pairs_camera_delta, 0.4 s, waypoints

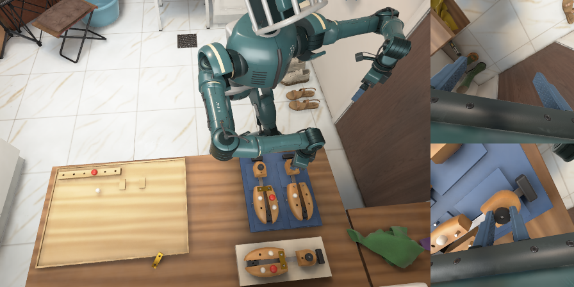R 321 82 1005, -2 46 89, 32 -84 44, 25. L 595 -219 1001, -2 46 89, 67 -66 36, 110. Base. Camera 1756, 2 -46 -89

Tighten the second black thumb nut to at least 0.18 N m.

R: position x=+0 y=+0 z=+0 rotation rx=-0.4 ry=+10.8 rz=+20.7 grip=-11 | L: position x=+0 y=+0 z=+0 rotation rx=+0.0 ry=+0.3 rz=+0.4 | base forward=+0 left=+0 turn_left=+0.0
